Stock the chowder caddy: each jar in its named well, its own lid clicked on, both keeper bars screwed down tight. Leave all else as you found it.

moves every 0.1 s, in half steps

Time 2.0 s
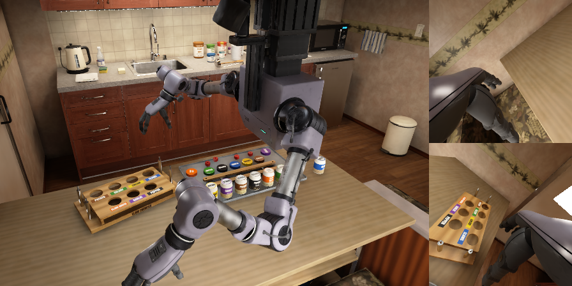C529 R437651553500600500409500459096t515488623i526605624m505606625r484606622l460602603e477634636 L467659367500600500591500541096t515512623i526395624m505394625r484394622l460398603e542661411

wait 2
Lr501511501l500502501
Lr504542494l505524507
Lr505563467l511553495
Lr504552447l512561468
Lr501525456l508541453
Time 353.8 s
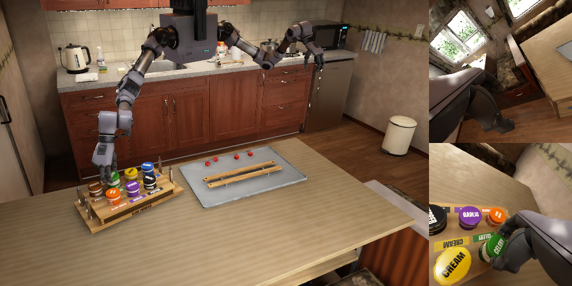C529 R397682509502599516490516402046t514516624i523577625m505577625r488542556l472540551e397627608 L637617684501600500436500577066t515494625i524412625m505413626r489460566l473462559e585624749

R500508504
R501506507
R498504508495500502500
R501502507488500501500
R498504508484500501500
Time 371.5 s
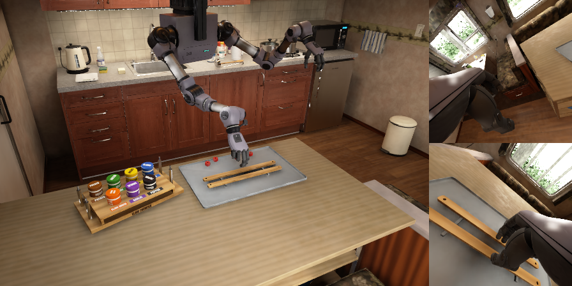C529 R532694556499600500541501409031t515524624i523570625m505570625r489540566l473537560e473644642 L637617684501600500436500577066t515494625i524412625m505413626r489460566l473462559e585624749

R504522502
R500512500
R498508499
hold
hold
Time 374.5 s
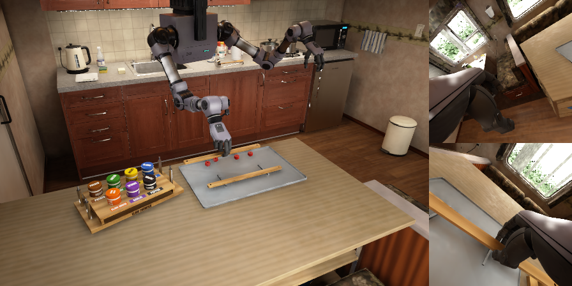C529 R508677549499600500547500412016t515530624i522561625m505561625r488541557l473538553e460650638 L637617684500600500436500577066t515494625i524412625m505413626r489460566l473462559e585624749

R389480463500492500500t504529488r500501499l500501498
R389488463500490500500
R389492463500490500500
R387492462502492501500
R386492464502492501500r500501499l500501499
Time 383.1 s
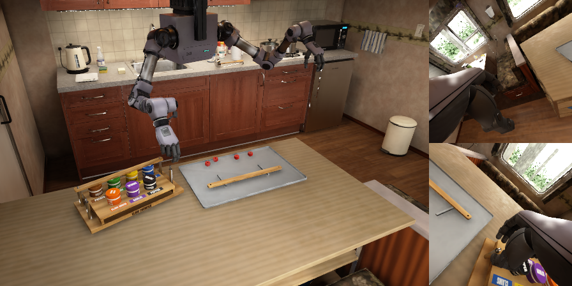C529 R458674533500600500553500415033t515523624i523571625m505570625r489540566l473538559e404644622 L637617684501600500436500577066t515494625i524412625m505413626r489460566l473462559e585624749

R534510512
R514506504
hold
hold
hold
B504502500
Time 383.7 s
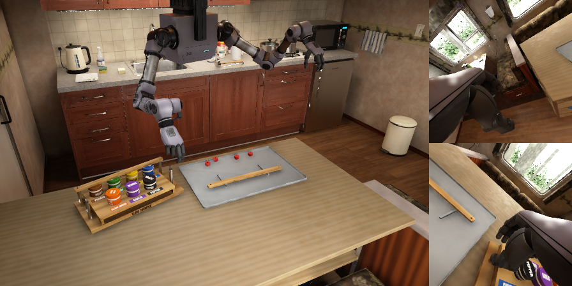C529 R461675534500600500553500415033t515523624i523571625m505570625r489540566l473538559e410647623 L637617684500600500436500577066t515494625i524412625m505413626r489460566l473462559e585624749

B515509500
B528517501
B538523501
B539523501
B532518500
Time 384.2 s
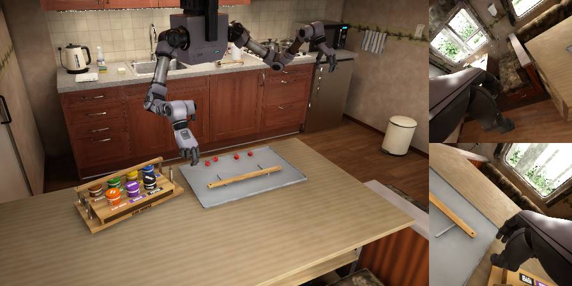C529 R478675528500600500553500415033t515523624i523571625m505570625r489540566l473538559e425647618 L655617678501600500436500577066t515494625i524412625m505413626r489460566l473462559e600624744

B518510500
hold
hold
hold
hold
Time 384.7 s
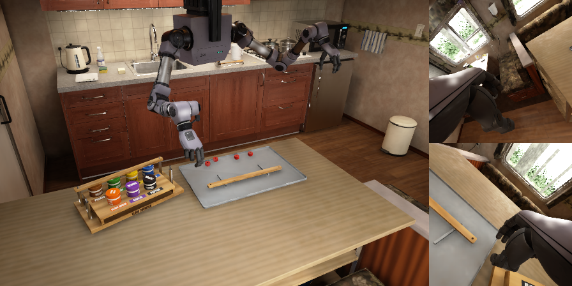C529 R481675527500600500553500415033t515523624i523571625m505570625r489540566l473538559e429647616 L657617677500600500436500577066t515494625i524412625m505413626r489460566l473462559e605624742

hold
R519504507
R541510513
R569516522500504500500
R584520529500508500500
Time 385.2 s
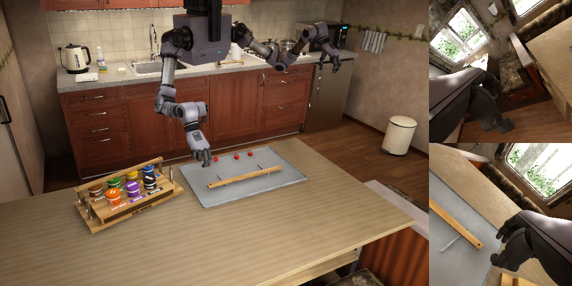C529 R491677530500600500552500414033t515523624i523571625m505570625r489540566l473538559e438650618 L657617677501600500436500577066t515494625i524412625m505413626r489460566l473462559e605624742

R597522533500508500500
R599524534500508500500
R600524532500508500500
R600524532500508500500
R600526532500508500500
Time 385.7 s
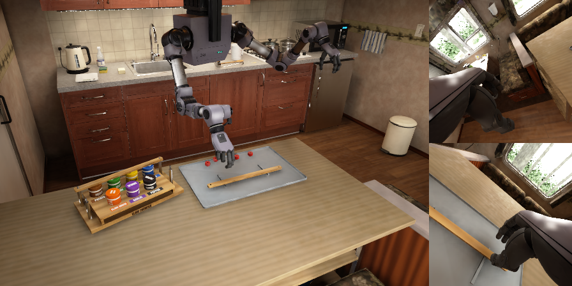C529 R514683537500600500546500411033t515523624i523571625m505570625r489540566l473538559e464653627 L657617677501600500436500577066t515494625i524412625m505413626r489460566l473462559e605624742

R602530533500508500500
R591536532499506502500
R582540528499504502500
R558540518
R532538511
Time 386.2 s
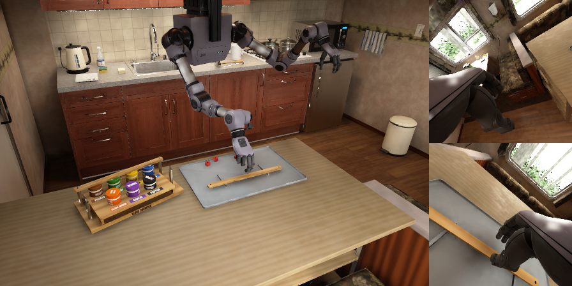C529 R536692544499600500542501409033t515523624i523571625m505570625r489540566l473538559e482649633 L657617677501600500436500577066t515494625i524412625m505413626r489460566l473462559e605624742

R512530503
R504522502
R498512499
R498508499
hold
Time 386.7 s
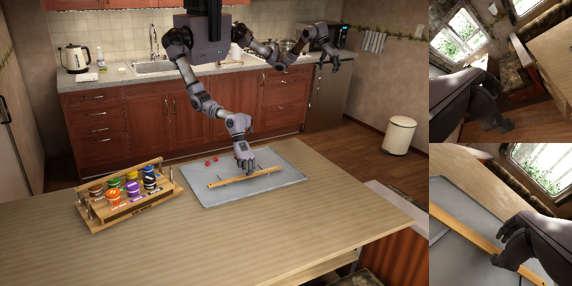C529 R537697544499600500542500409033t515523624i523571625m505570625r489540566l473538559e483649634 L657617677500600500436500577066t515494625i524412625m505413626r489460566l473462559e605624742

R500500500
hold
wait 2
R498504499
R497510501
R497518501
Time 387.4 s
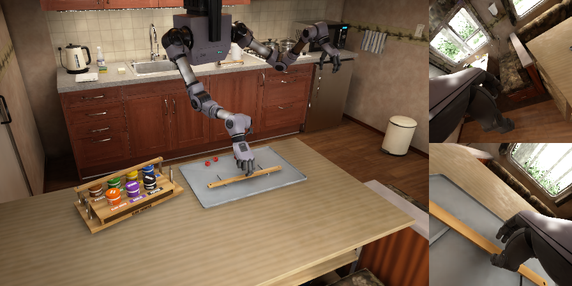C529 R537698544499600500542500409033t515523624i523571625m505570625r489540566l473538559e483649634 L657617677501600500436500577066t515494625i524412625m505413626r489460566l473462559e605624742

R500522500
R500524500
R500520500i500498500m500498500
R500518500t500504501i499495500m500495500
R500512500m500495500
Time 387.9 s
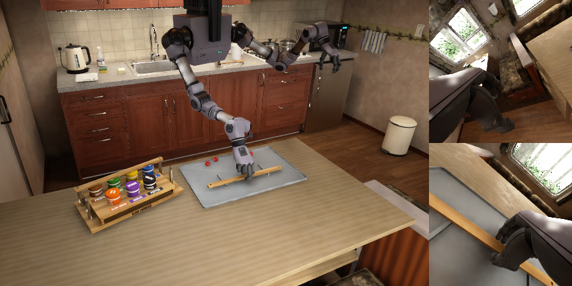C529 R537704544499600500542500409028t515524624i522568626m505567625r489540566l473538559e482649633 L657617677501600500436500577066t515494625i524412625m505413626r489460566l473462559e605624742

Ri499494500m500495500
R500502500t500505500i499494500m500495500
Rt500506500i499494500m500495500
Ri499494500m500495500
Rt500506499i500496499m500497499
Rt501518494i499491496m500493496r500500498l500500498
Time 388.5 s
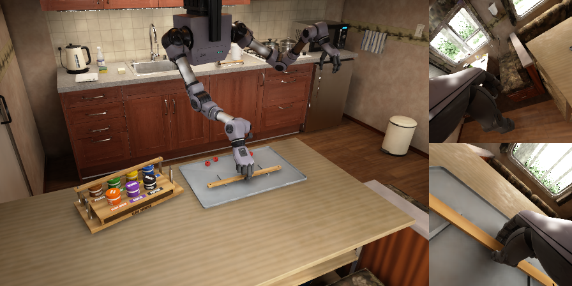C529 R537704544499600500542500409019t515528625i522561626m505561626r489540566l473538559e482649633 L657617677501600500436500577066t515494625i524412625m505413626r489460566l473462559e605624742

Rt503529488i499486494m500488493r500500497
Rt504532487i499484494m500486493l500500497
R496490498i499483494m500485493r500500497
R491476496r500500497l500500498
R470460488t504531487l500500498
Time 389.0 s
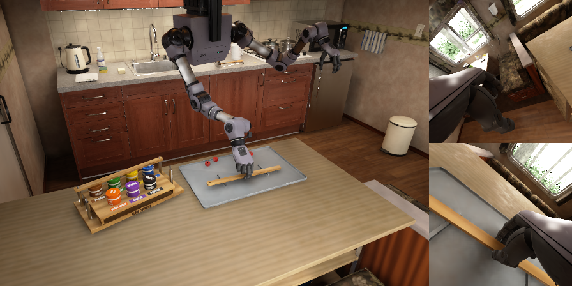C529 R536702544499600500542500409016t515530624i522561626m505561625r489540561l473538556e482650633 L657617677500600500436500577066t515494625i524412625m505413626r489460566l473462559e605624742

R442450477500496500500r500500497l500500498
R417452465500494500500
R403456461500492500500r500501497l500501498
R400464459500492500500
R395470459500490500500
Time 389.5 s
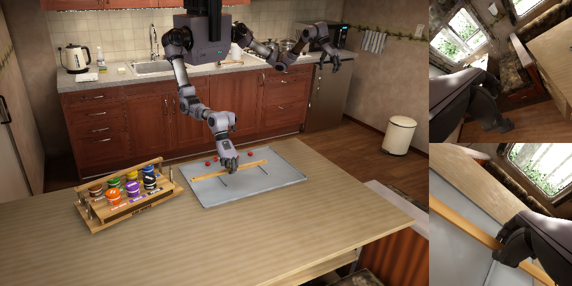C529 R516691536499600499546500411016t515530624i522561626m505561625r488541557l473538553e466653628 L657617677500600500436500577066t515494625i524412625m505413626r489460566l473462559e605624742

R396474458500490500500r500501499l500501498
R398476458501492498500
R398476458503492499500
R394476457502492501500
R396476458500492500500
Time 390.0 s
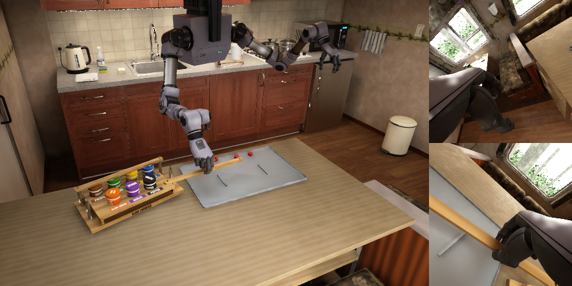C529 R492685527500600500553500415016t515530624i522561626m505561625r488542556l472539551e440650618 L657617677500600500436500577066t515494625i524412625m505413626r489460566l473462559e605624742

R395476459500490500500
R397476460500490500500
R398476458500492500500
R398478458500492500500
R394478457500492500500
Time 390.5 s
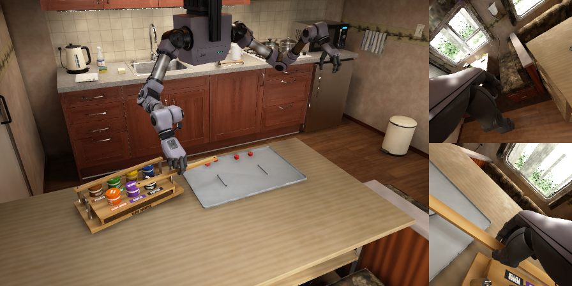C529 R462679516499600500560500420016t515530624i522561626m505561625r488542556l472539551e417637610 L657617677500600500436500577066t515494625i524412625m505413626r489460566l473462559e605624742

R394476457500492500500
R396476458500492500500
R396476458500490500500
R393478459500490500500
R400482459500492500500
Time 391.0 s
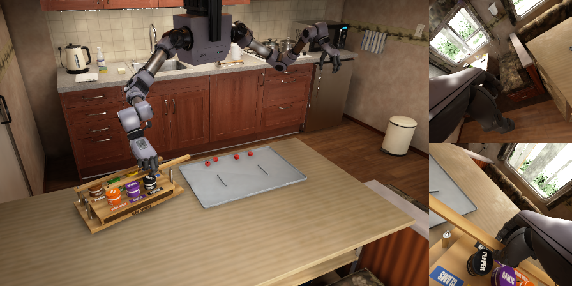C529 R434673505500600500567500426016t515530624i522561626m505561625r488542556l472539551e407622602 L657617677500600500436500577066t515494625i524412625m505413626r489460566l473462559e605624742

R409486464
R431496472
R458510482499498502500
R483520494
R496520498
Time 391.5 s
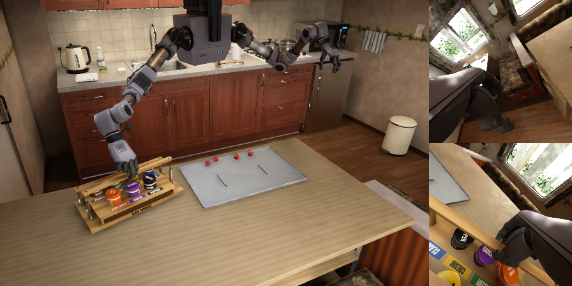C529 R419673499500600500569500427016t515530624i522561626m505561625r488542556l472539551e414615594 L657617677501600500436500577066t515494625i524412625m505413626r489460566l473462559e605624742

R498514499500502500500
R500510500500504500500
R500504500500506500500
R500502500
hold
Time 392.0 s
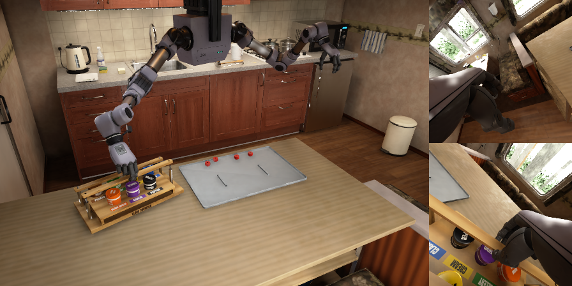C529 R419676499500600500566500425016t515530624i522561626m505561625r488542556l472539551e414616595 L657617677500600500436500577066t515494625i524412625m505413626r489460566l473462559e605624742

Rt505531487i499482493m500486494r500501499l500501500
hold
hold
hold
hold
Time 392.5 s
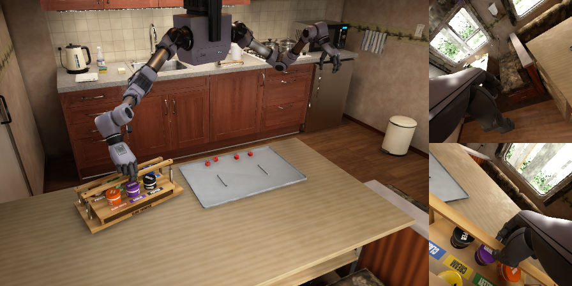C529 R419676499500600500566500425016t515530624i522561626m505561625r488543555l472540551e414616595 L657617677501600500436500577066t515494625i524412625m505413626r489460566l473462559e605624742

R499502497500502500500
R497506496501504498500
R499508497501506498500
R501510498
R500508500500504500500
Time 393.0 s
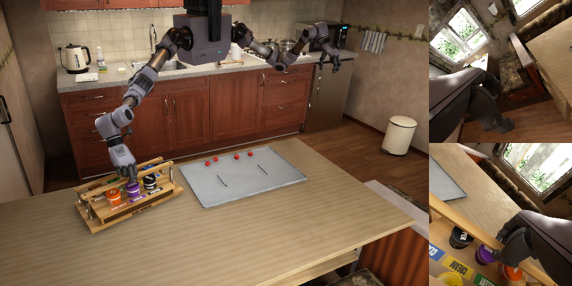C529 R419678499501600500564500423016t515530624i522561626m505561625r488543555l472540551e416616594 L657617677501600500436500577066t515494625i524412625m505413626r489460566l473462559e605624742

R501504498500502500500
R498500499
hold
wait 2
R500500500
R500500500500498500500
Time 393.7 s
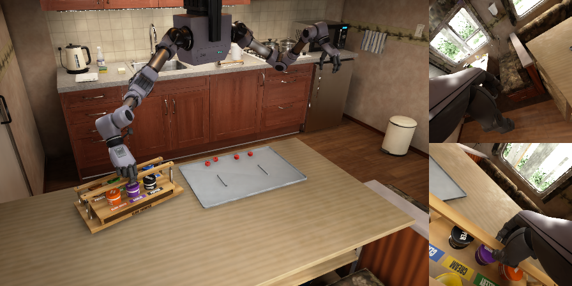C529 R419678499501600500564500423016t515530624i522561626m505561625r488543555l472540551e416616594 L657617677501600500436500577066t515494625i524412625m505413626r489460566l473462559e605624742

R500500500500494500500
hold
R500500500500500500500
R499500502500504500500
hold
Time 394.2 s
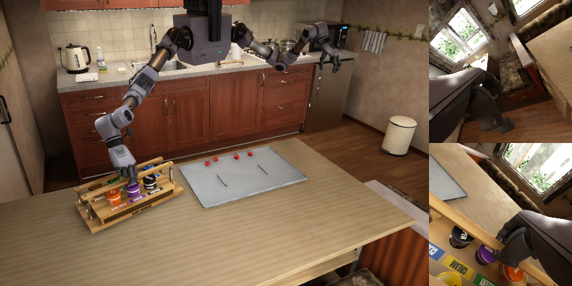C529 R419678499501600500565500424016t515530624i522561626m505561625r488543555l472540551e416616593 L657617677501600500436500577066t515494625i524412625m505413626r489460566l473462559e605624742

hold
hold
hold
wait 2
R501502498
R501504498
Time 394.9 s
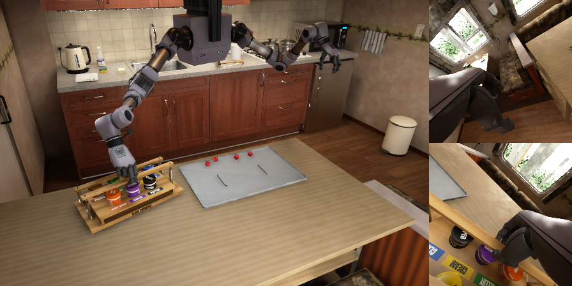C529 R419678499501600500564500423016t515530624i522561626m505561625r488543555l472540551e416616594 L657617677500600500436500577066t515494625i524412625m505413626r489460566l473462559e605624742

R501506498
R500508500
R500508500
R500506500
R500502500
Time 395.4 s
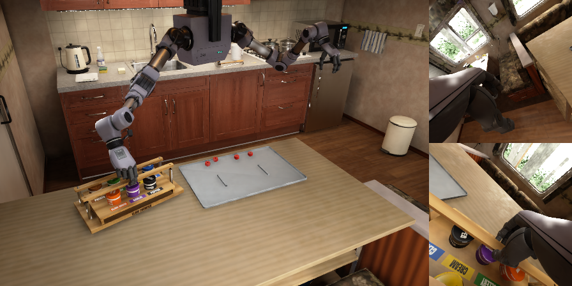C529 R419680499501600500564500423016t515530624i522561626m505561625r488543555l472540551e418615593 L657617677501600500436500577066t515494625i524412625m505413626r489460566l473462559e605624742

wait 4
R500500500
hold
hold
R500500500
hold
hold
R500504500
R500508500
R500510500
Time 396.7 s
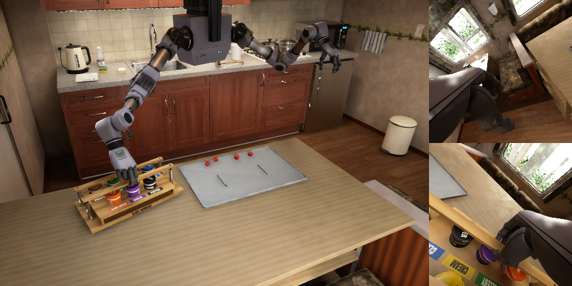C529 R419681499501600500564500423016t515530624i522561626m505561625r488543555l472540551e419615592 L657617677501600500436500577066t515494625i524412625m505413626r489460566l473462559e605624742

R498510499
R498510499
R500506500
hold
hold
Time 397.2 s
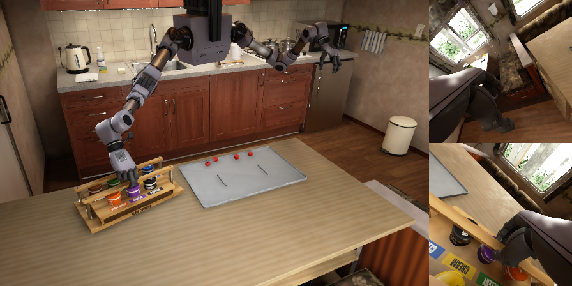C529 R419683499501600500564500423016t515530624i522561626m505561625r488543555l472540551e421614591 L657617677501600500436500577066t515494625i524412625m505413626r489460566l473462559e605624742

R500502500
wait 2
Rt503523492i499486495m500489496
R500500500t501508498i500495499m500496499
Rt500499500i500501500m500501500
R500496500
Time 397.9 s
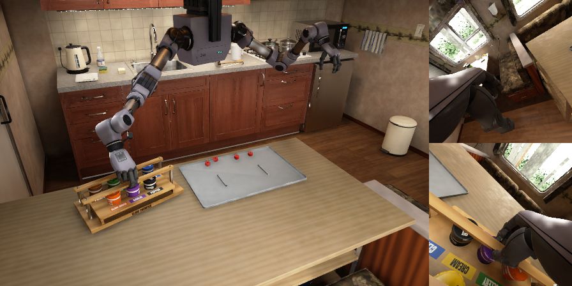C529 R419682499501600500564500423018t515529625i522562626m505562626r488543555l472540551e421613590 L657617677500600500436500577066t515494625i524412625m505413626r489460566l473462559e605624742

R506478501i500501500
R519460502
R549450508500490500500t500499500i500502500m500502500
R584452513500480500500t500495500i501506500m500506500r500499502l500499501
R604468518500472500500t500493500i501509500m500509500r500499505l500499504
